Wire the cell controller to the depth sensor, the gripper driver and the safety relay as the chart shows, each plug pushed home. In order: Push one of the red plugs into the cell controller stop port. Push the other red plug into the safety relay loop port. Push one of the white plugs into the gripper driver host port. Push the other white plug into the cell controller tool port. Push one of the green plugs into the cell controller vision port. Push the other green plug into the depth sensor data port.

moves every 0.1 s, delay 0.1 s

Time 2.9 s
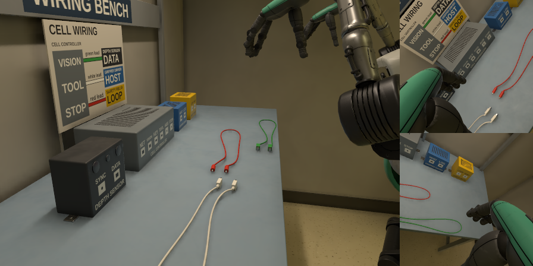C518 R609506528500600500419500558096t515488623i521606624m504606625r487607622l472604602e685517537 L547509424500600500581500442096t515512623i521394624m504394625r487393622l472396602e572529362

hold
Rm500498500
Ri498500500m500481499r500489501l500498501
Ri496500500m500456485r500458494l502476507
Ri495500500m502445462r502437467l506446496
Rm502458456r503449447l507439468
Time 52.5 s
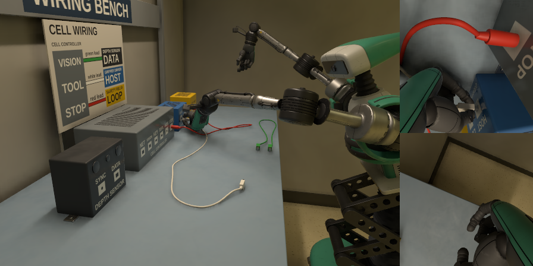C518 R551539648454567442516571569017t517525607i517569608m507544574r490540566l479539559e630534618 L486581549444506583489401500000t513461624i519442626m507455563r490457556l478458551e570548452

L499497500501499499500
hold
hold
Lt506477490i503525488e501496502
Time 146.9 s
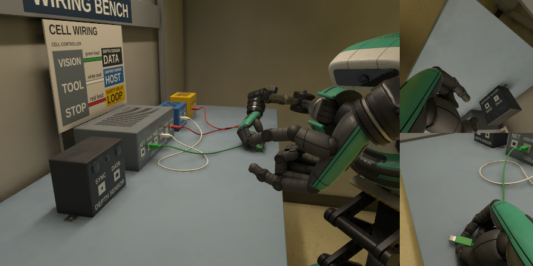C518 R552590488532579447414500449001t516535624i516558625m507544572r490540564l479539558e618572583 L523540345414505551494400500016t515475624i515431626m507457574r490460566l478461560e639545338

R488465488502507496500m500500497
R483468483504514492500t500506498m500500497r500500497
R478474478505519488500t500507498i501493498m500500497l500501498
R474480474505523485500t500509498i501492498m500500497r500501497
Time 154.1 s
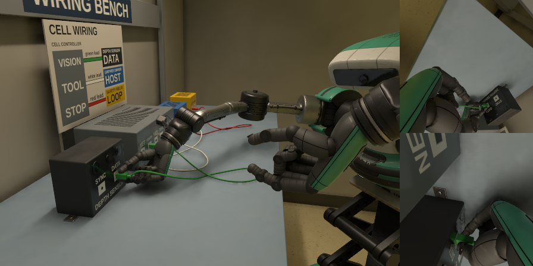C518 R455580415423501436501600500000t515539623i516560626m507545563r490543556l478542551e548558505 L523540345414505552494400500016t515475624i515431626m507457574r490460566l478461560e639544338

hold
R501499500
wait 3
R501499500
hold
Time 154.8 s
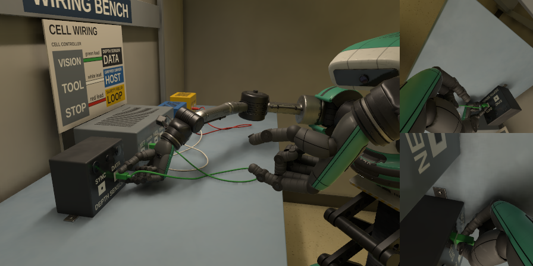C518 R455580415423501436501600500000t515539623i516560626m507545563r490543556l478542551e549558505 L523540345414505551494400500016t515475624i515431626m507457574r490460566l478461560e639544338

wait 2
Rt502521490i504477490
R501499501t500506498i501493498
R502499501t500499500i501501500
Ri501502500
Rt500499500i500502500
Rt500498500i500502500
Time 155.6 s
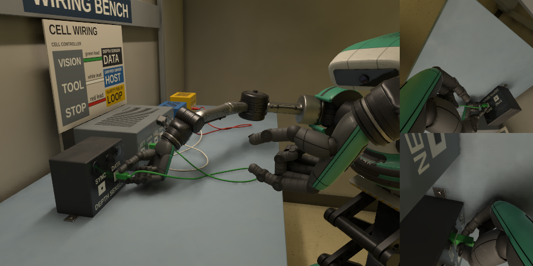C518 R455580415423501436501600500002t515537623i516562626m507545563r490543556l478542551e548558505 L523540344414505551494400500016t515475624i515431626m507457574r490460566l478461560e639544338

Rt500492500i499505500m500500502r500499502l500499501
Rt500490501i499506500m500499505r500497503l500498504
Ri499504500m500500506r500497505l500499503
Rm499500506r500499506l501499505
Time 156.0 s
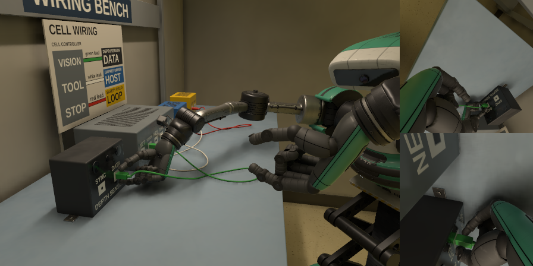C518 R456580415423501436501600500011t515530624i515567626m507544565r490542558l478541552e548558506 L523540344414505551494400500016t515475624i515431626m507457574r490460566l478461560e639544338

Rt500498500m499500503r500500505
Rm500500502r500500504l500500503
Rm500500502l500500502
Rm500500502r500500502l500500502
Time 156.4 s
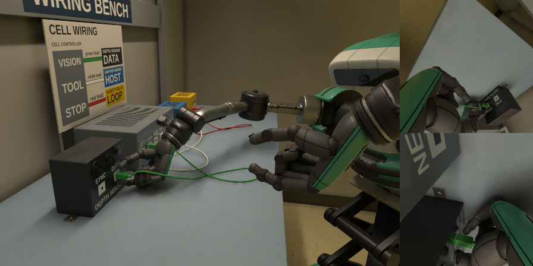C518 R456580415423501436501600500016t515526624i515569626m506544571r490540565l479540558e548558506 L523540344414505551494400500016t515475624i515431626m507457574r490460566l478461560e639544338

R502499502t500497500i500502499m500500502
R513497509t500491500i500508499m500500502
R525492517t500486500i500513499l500499501
R538480520t500483500i500516500m500500502
R544465517t500484500i500516500
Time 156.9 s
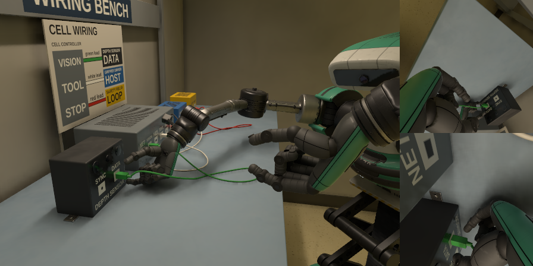C518 R461579418423501436501600500027t515518624i515576625m506544573r490540566l479539559e549557513 L523540344414505551494400500016t515475624i515431626m507457574r490460566l478461560e639544338

R540451508t500489500
R532442498i500505500
R525439494e507471497
R520442495
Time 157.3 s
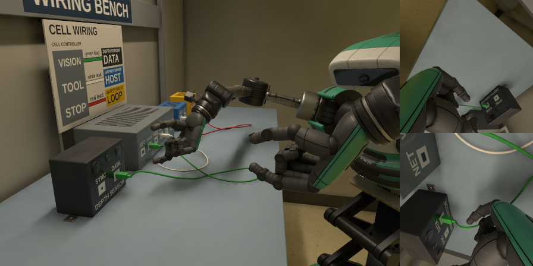C518 R477561422423500436500600500051t515503624i515592625m506544574r490540566l478539560e551549524 L523540345414505551495400500016t515475624i515431626m507457574r490460566l478461560e639544338

R514452497
R508466498
R504482498
hold
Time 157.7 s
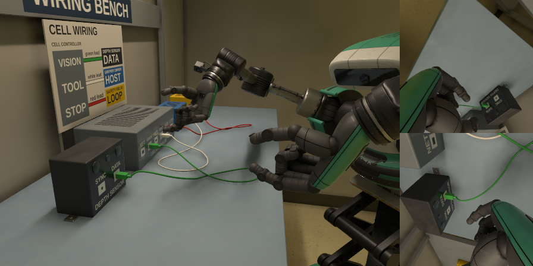C518 R483541421423501436501600500051t515502624i515592625m506544574r490540566l478539560e554540521 L523540345414505551494400500016t515475624i515431626m507457574r490460566l478461560e639544338

R500499500
hold
hold
hold
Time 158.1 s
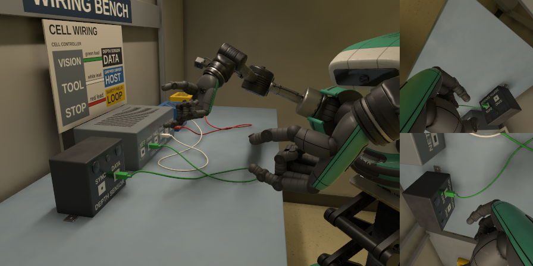C518 R483540421423501436501600500051t515502624i515592625m506544574r490540566l478539560e554539521 L523540345414505551494400500016t515475624i515431626m507457574r490460566l478461560e639544338

hold
hold
hold
hold
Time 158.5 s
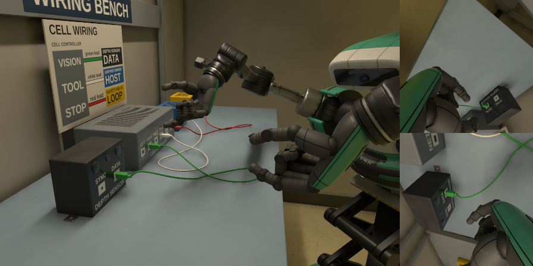C518 R483540421423501436501600500051t515502624i515592625m506544574r490540566l478539560e554539521 L523540344414505551494400500016t515475624i515431626m507457574r490460566l478461560e639544338

done
